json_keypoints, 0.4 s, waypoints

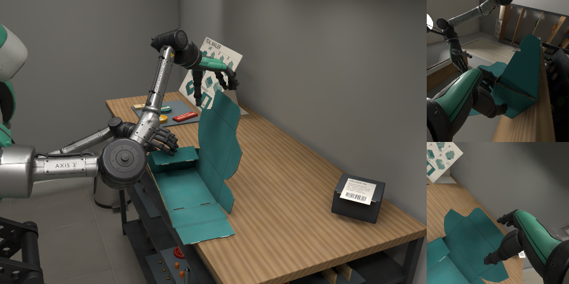R 681 -14 1079, 23 6 -97, 93 28 24, 93, tips 15 -8 124, 21 98 127, 4 102 125, -13 102 121, -28 102 104. L 586 111 847, 69 -51 -52, 3 74 -68, 47, tips 15 -15 124, 21 -77 125, 4 -76 125, -13 -72 121, -28 -74 109. Base. Camera 216 -1054 1452, 37 83 -42, 91 -40 1
{"right": {"points": [652.6, -22.2, 1195.3, 628.4, -30.6, 1065.2, 733.1, 1.6, 1092.6], "thumb": [15.0, -8.2, 123.9], "index": [21.0, 97.7, 126.6], "middle": [4.2, 101.8, 125.4], "ring": [-12.6, 102.4, 121.2], "little": [-28.0, 101.6, 103.8]}, "left": {"points": [503.5, 171.6, 909.4, 586.8, 135.4, 824.2, 585.0, 86.4, 869.3], "thumb": [14.8, -15.1, 124.2], "index": [20.9, -77.2, 125.0], "middle": [3.8, -76.4, 125.1], "ring": [-12.5, -71.8, 121.3], "little": [-28.0, -73.9, 109.4]}, "base": [0.0, 0.0, 0.000]}

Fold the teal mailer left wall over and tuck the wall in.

{"right": {"points": [654.9, -21.8, 1147.2, 632.2, -28.7, 1016.7, 736.5, 2.7, 1045.6], "thumb": [15.1, -7.8, 124.3], "index": [21.2, 101.9, 125.1], "middle": [4.1, 101.6, 125.3], "little": [-27.9, 101.6, 104.1]}, "left": {"points": [503.9, 171.7, 908.8, 587.2, 135.0, 824.1, 585.4, 87.2, 868.0], "thumb": [16.1, -16.1, 124.2], "index": [21.1, -75.5, 124.8], "ring": [-12.6, -71.7, 121.4], "little": [-27.9, -73.7, 109.4]}, "base": [-0.1, 0.1, 0.000]}
